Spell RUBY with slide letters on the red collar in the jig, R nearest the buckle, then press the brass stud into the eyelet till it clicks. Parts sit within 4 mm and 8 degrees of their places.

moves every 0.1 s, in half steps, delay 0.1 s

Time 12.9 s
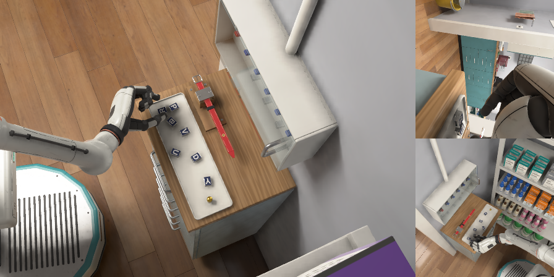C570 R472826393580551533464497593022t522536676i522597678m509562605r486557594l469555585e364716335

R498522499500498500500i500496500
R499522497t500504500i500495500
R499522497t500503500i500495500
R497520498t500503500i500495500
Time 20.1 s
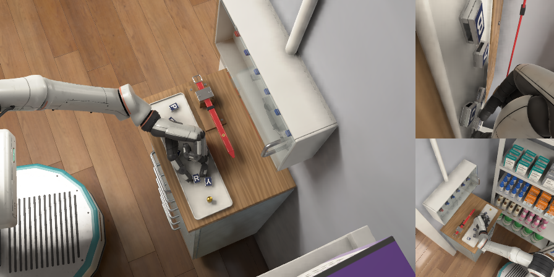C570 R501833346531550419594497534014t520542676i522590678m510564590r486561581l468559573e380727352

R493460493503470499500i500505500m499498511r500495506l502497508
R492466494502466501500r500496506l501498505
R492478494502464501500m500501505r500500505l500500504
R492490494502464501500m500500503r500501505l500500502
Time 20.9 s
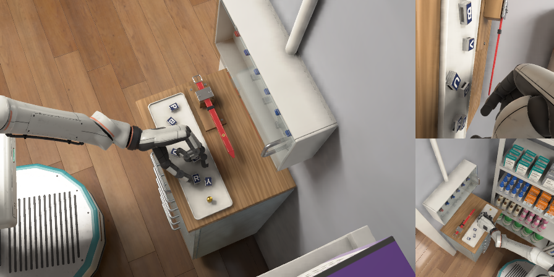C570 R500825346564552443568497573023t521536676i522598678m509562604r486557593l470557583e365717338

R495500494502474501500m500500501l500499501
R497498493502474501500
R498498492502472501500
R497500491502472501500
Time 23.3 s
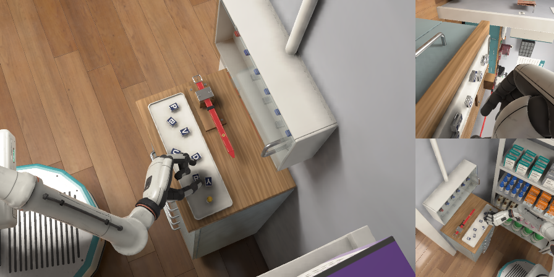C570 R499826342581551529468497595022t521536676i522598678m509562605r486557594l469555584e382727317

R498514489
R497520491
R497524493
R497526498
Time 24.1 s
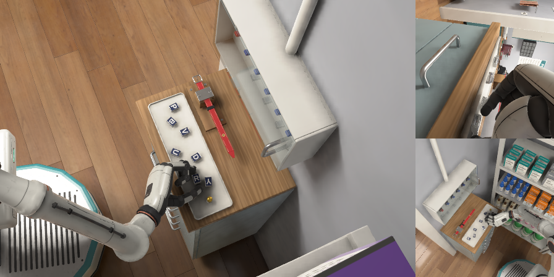C570 R499835340581551529468496595022t521536676i522598678m509562605r486557594l469555584e387731314

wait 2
Rt501499501
hold
Rt501501501i500496500
R498500499t501505500i500494500
Rt501506500
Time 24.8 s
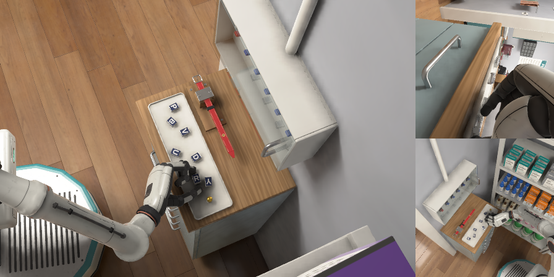C570 R499836340581551529468497595020t520537677i522595678m509562605r486557594l469555584e387731314

Rt501507500i500494500
R497500501t501506500i500494500
Rt501506500i500494500
Rt501506500i500493500
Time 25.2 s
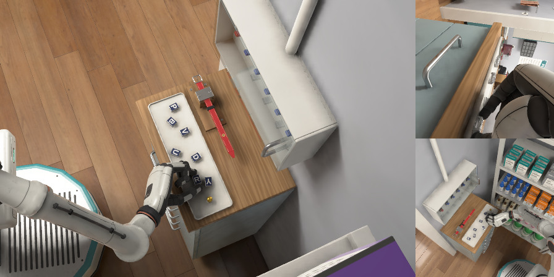C570 R499836340581551529468497595011t519543677i522589679m509562605r486557594l469555584e387731314

Rt502505498i500495498r500500499
Rt503510497i502490497m500500496r500500496l501501497
Rt503516495i502485495l501501496
Rt503512497i502490497m500500495r500500496
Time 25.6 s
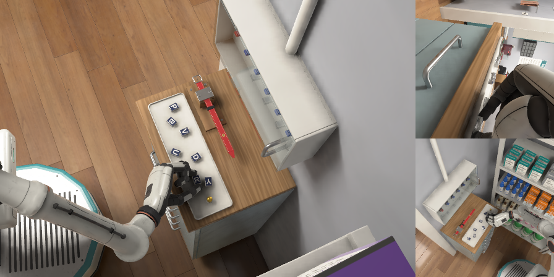C570 R499836340581551529468497595009t520544677i522587678m509562602r486557591l470556582e387731314

Rt503510497i501492497m500500495r500500496l501501496
Rt502508498i501494498r500500496
Ri501493498m500500496r500501496l501501497
Rm500500496r500501496l500501497
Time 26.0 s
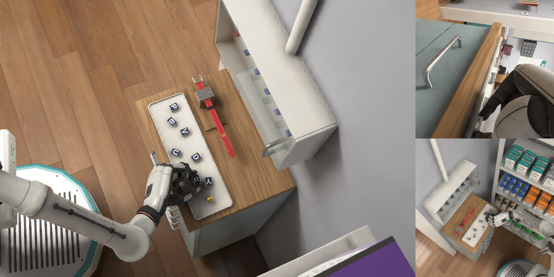C570 R499836340581551529468497595010t520544676i522588678m509563598r486558586l470557578e387731314

R497498501500502500500i501493498m500500496r500501496l500501497
R498494503500506500500m500500496r500501496l500501497
R498488503500512500500m500500496l500501498
R499478504500520500500m500501497r499502498
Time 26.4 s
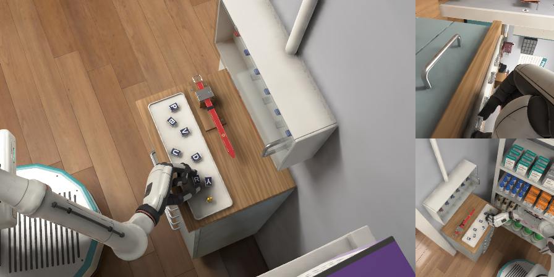C570 R499835340582551525473497596010t520544677i522588678m509563592r486559582l470559574e385729315

R500472507500530500500m500501498l500500499
R507466512500536500500r499502498
R510462517500538500500t501510498i501491498m500500499
R514460522498538499500t501511497i501489497
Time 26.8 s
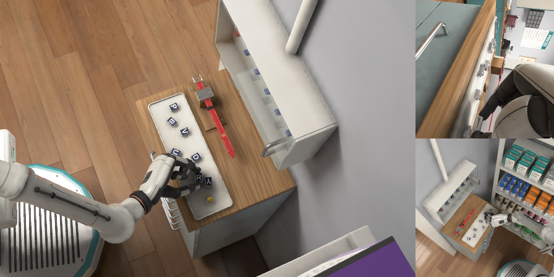C570 R502829341586551504498496600010t520544677i522588678m509564590r485561580l469559573e376722322

R516460530498538499500t502513497i502488497m500500499
R513464538500538500500t502514496i502486496
R511470541500536500500t501515496i502485495
R507478536498534499500l500501499
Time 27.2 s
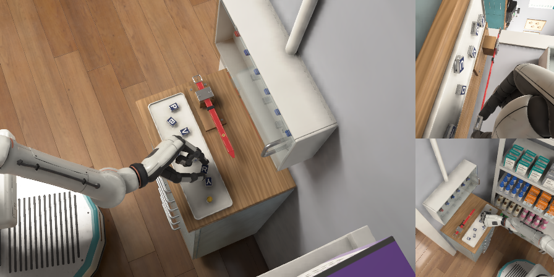C570 R505822348583552480526496596010t521545676i522588678m510564590r485561580l469559573e367718330

R508486527499532497500r500501499
R512492518499528497500t502515496
R524496504498526499500
R533498494498526499500
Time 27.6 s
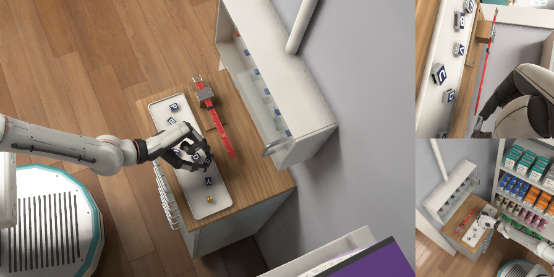C570 R508820351576552461547497588010t520545676i522587678m510564590r486561579l468560572e367718335

R538498490499526497500
R546498490499526497500
R548496489498526499500
R547496491498526499500
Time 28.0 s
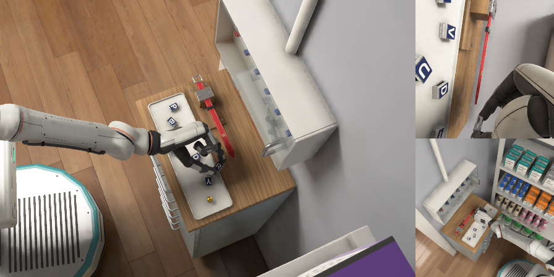C570 R517820348567552447563497578010t520545676i522587678m510564590r486561579l468560572e374721339

R539496493498524499500
R535498495499524497500
R533496498498526496500
R529496500497528498500
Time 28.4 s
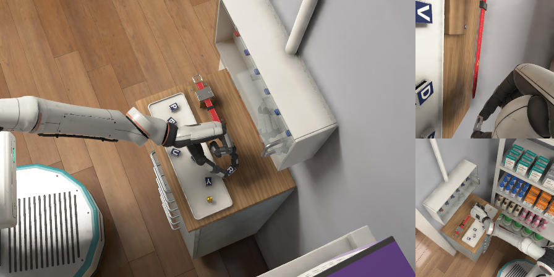C570 R525820346557552436576496565010t520545676i522587678m510564590r486561579l468560572e381726343

R523496501498532499500
R515496503498534499500
R508498503498532499500
R503498502498522499500
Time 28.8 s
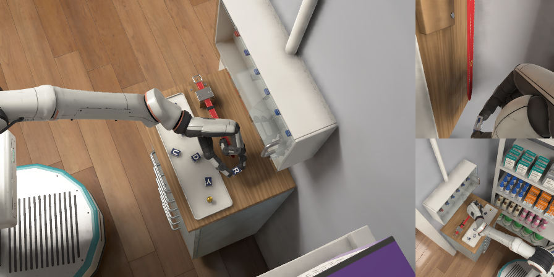C570 R528820347540552424589496545010t520545676i522587678m510564590r486561579l468560572e388732349

R500498500498512499500
R499498497498506499500t500513497i502487497m500500499
R499498497t500508498i501492498
R499498497498500499500t500507498i501493498
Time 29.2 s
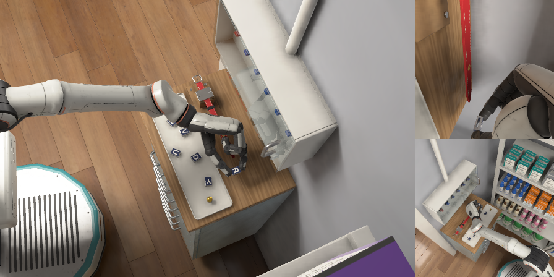C570 R528820347536551422592497540010t520545677i522588678m510564589r486561579l468560572e390734351

Ri501493498m500500501l501499501
R498498499r500500501
R499498502
R504508508
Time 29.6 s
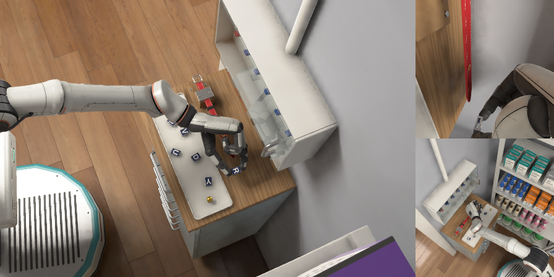C570 R528820347536551422592496540010t520544676i522588678m510564589r486561580l469559573e390734351

R509520516500502500500
R509524523
R505518525500502500500
R498508521
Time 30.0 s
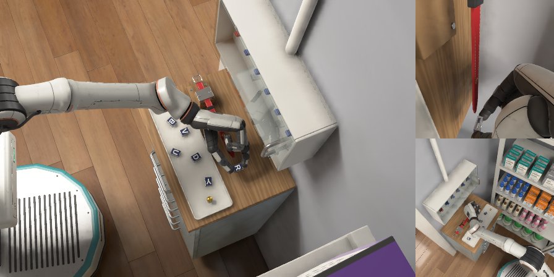C570 R530825352535551421592497538010t520544676i522588678m510564590r486561580l469559573e394738354

R493502517
R493500510
hold
hold
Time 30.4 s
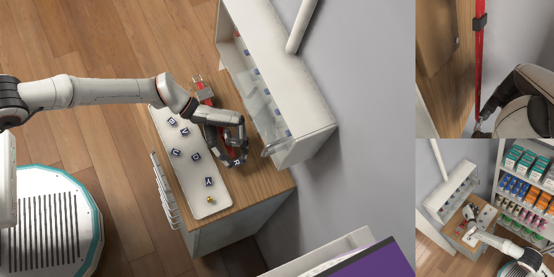C570 R529826354535551421592497538010t520544676i522588678m510564590r486561580l469559573e394739356

hold
hold
R496498502
R496498507
R494496508
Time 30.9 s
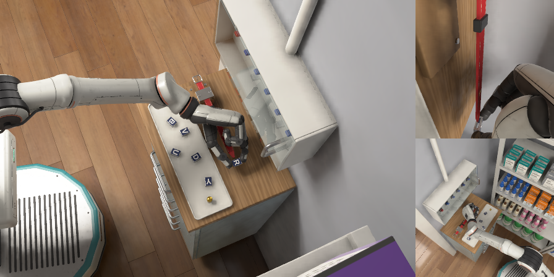C570 R529826355535551421592497538010t520544676i522588678m510564590r486561580l469559573e393739356

R493498510
R490498515
R487498523
R483498532
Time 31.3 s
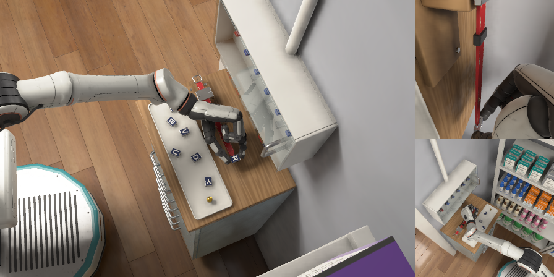C570 R527825359535551421592497538010t520544676i522588678m510564590r486561580l469559573e393739357

R479498541
R472498559
R467498574i501492498
R462498581t501509498i502490498r500500499
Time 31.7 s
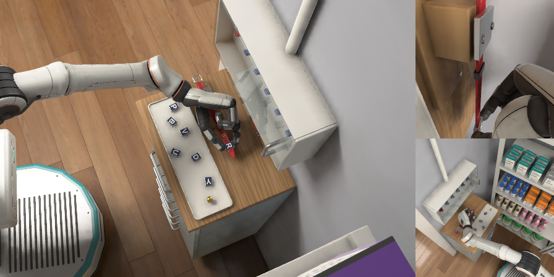C570 R522826371535551421592496538010t520544676i522588678m510564590r486561580l469559573e391739363

R462498581t501511497i502489497
R462498581t501513497i502487496
R465498576t501514497i502486496
R475498555t502516496i502485495m500500499
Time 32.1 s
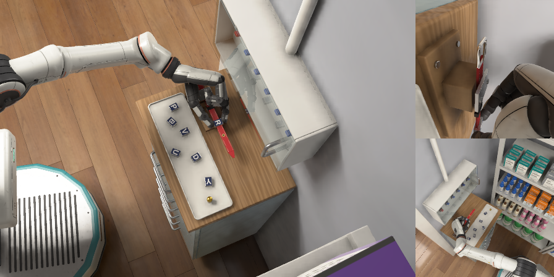C570 R514826390535551421592496538010t520544677i522587678m510564590r486561580l469559573e388741371

R486498527l500500499
R493496510
R495496504t502513496i502488496
R497498501t501508498i501493498r499501499
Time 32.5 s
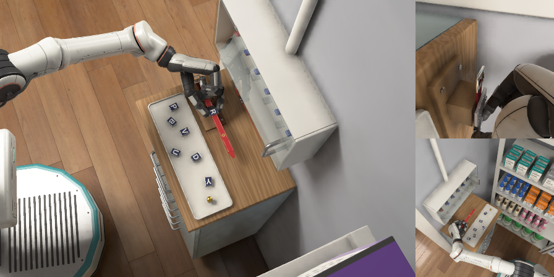C570 R512826394535551421592497538010t520544677i522587678m510564589r486561580l468559572e387742373

Rt501507498i501494498
Rm499500501r499500500l501500501
hold
Rt501506499i500495499m500500501r500500501
R498496499t500502500i500498500m501500500r500500499l500500499
Rt500499500i500501500m501500499l500500499
Rt500499500i500501500
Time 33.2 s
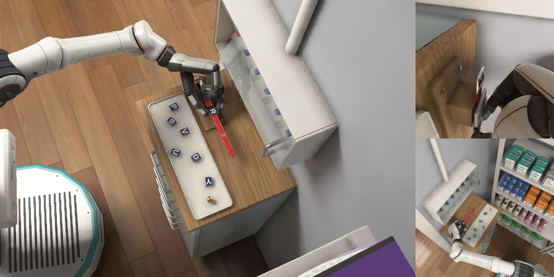C570 R512826394534551421592497538012t519543677i522588678m510564589r485561580l468559572e387742373

R498496496t500498500i500502500
R498492496t500498500i500503500
R496486495498498499500t501495500i500506500m500499503r500500502l501499502
R488480489498494499500t501494500i499506500m499498509r500498506l501499504
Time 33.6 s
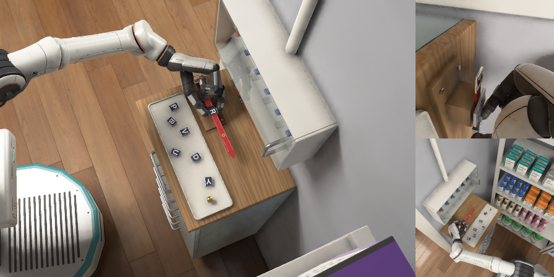C570 R512825394535551421592497538015t519541677i522591678m510563589r485561579l468559572e387742373

R476476481498492499500i499505500m499498512r500498505l501498508
R453478470498492499500t501498500m499499510r500498509l501499506
R428484461498492499500m500500503r500499506l501499503
R411492454500492500500m500500503r500500505l501500502
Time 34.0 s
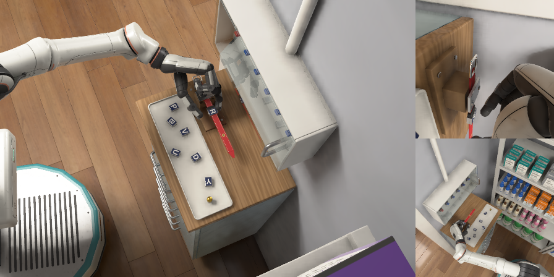C570 R505821390540549423590496544022t520536677i522598678m509561601r486558587l469557579e378731366

R411496446500492500500m500500503r500500503l501500502
R431500424501492503500r500500503
R459506407501494503500m500501503l500500502
R474516407502494504500r500499502l500500502
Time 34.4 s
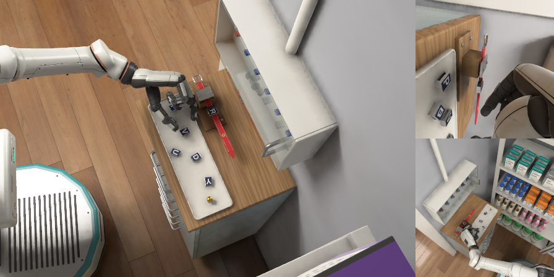C570 R489820377546549426586496551022t521536677i522598678m509561603r486558592l469557581e366721355

R475524423502494504500
R480520450r500499501l501499502
R485516473500498500500
R494508491
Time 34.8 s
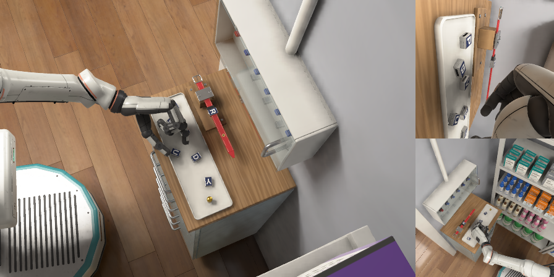C570 R485825363549550429584496555023t521536677i522598678m509561605r486557594l469556584e363718349

hold
hold
hold
R486508495488500499500
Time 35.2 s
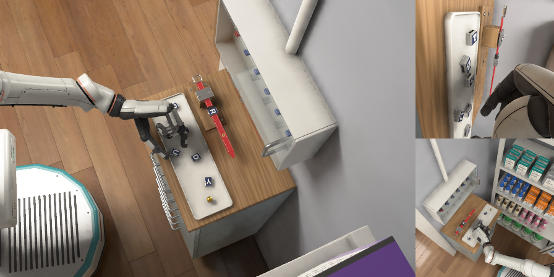C570 R484826362549550429583496555023t521536677i522598678m509561605r486557594l469556584e363718349

R474520492475500498500
R470528491471500497500
R472528491471500497500
R483524493482500498500
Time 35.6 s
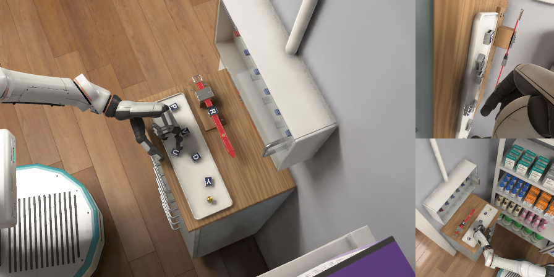C570 R480830361550537422583504555023t521536677i521598678m509561605r486557594l469556584e367721355

R492520497
R498514496
R499508497
R499502497
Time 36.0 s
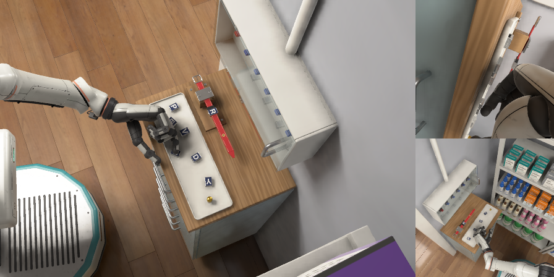C570 R478833360550532420583507555023t521536677i521597678m509561605r486557594l469556584e369723357

R502500494
R506500487
R512500482
R517500478
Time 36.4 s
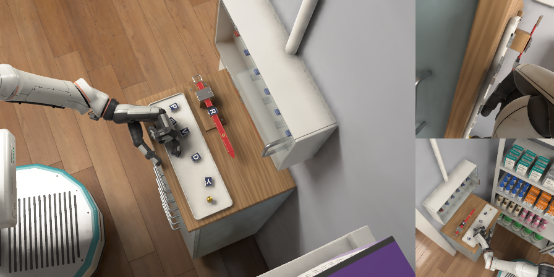C570 R479834359550532420583507555022t521536677i521597678m509561605r486557594l469556584e370723356

R520500475
R521500473
R520500475
R521500473
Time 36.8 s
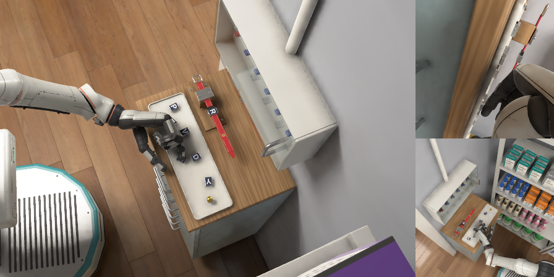C570 R484834354550532420583507555022t521536677i521597678m509561605r486557594l469556584e372723354

R521500473
R518500474
R514500476
R511500481
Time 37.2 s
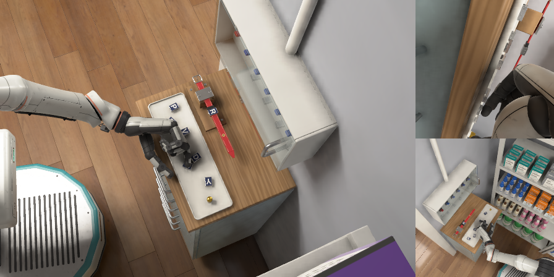C570 R488834349550533420583507555022t521536677i521597678m509561605r486557594l469556584e374724352

R506500487
R503498492
R501494496
R499486497
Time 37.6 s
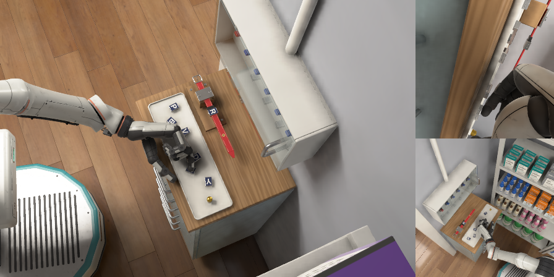C570 R490833347550533420583507555022t521536677i521597678m509561605r486557594l469556584e374723351

R498480499
R498480499500502500500
R498484499502504501500
R503482499506512502500
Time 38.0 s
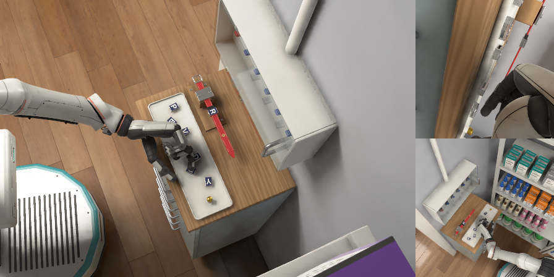C570 R490830347549533419584507554022t521536677i521597678m509561605r486557594l469556584e372722350

R506478502509522501500
R511478505511530502500
R513482509512534503500
R514486512512536501500
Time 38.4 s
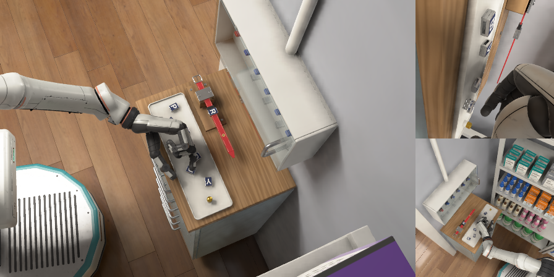C570 R491826347535539415592505539023t521536677i521597678m509561605r486557594l469556584e374724353

R515490510511536498500
R514496507509536497500
R517496504507536497500
R518498502505534496500
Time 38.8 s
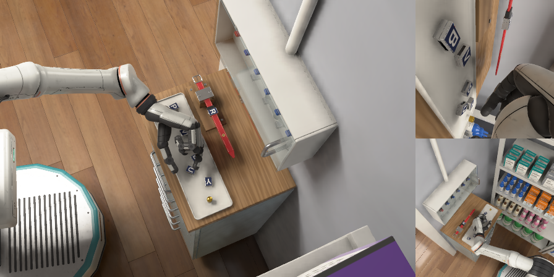C570 R494826349510547412599502513023t521536677i521597678m509561605r486557594l469556584e382731359

R521496502503534495500
R521498502502536497500
R519498501501536496500
R514498500501534496500
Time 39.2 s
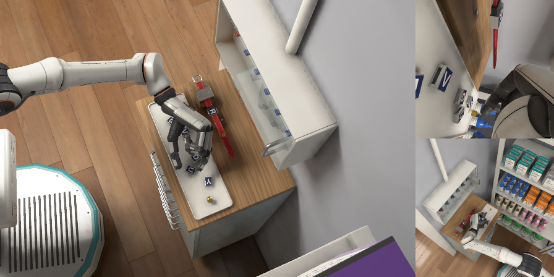C570 R497826350488550414599499485023t521536677i521597678m509561605r486557594l469556584e393742364

R508498498501530496500
R504498498499524497500
R501500496498516499500
R499498497498508499500
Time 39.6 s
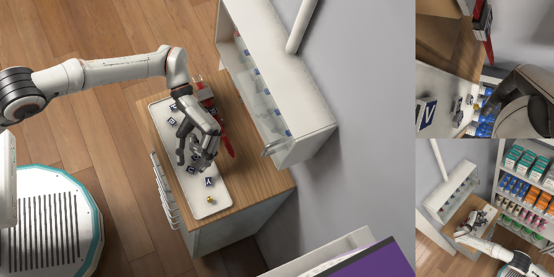C570 R498826351471551419594497465022t521536677i521597678m509561605r486557594l469556584e400752367

hold
R498498499500500500500
hold
R498502496
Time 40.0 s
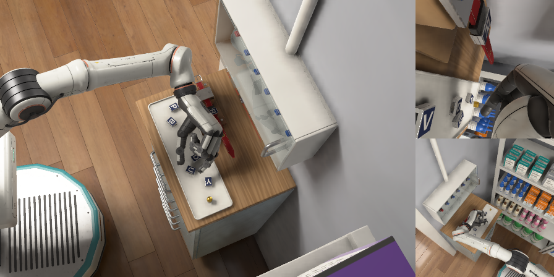C570 R498826351470551419593497463022t521536677i521597678m509561605r486557594l469556584e400753367

R501512496500502500500
R501522496
R499530497
R497530498
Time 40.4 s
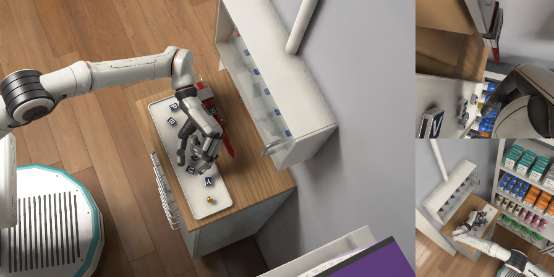C570 R498830350469551420592497462022t521536677i521597678m509561605r486557594l469556584e402755367

R498526499
R499520497
R499512497
R497508498
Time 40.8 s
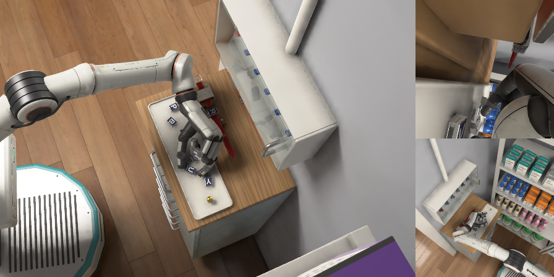C570 R498835350469550420592497462022t521536677i521597678m509561605r486557594l469556584e403758368

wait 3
Rt502500500
hold
R498500496
hold
hold
Rt502505500i500495500
Rt501505500
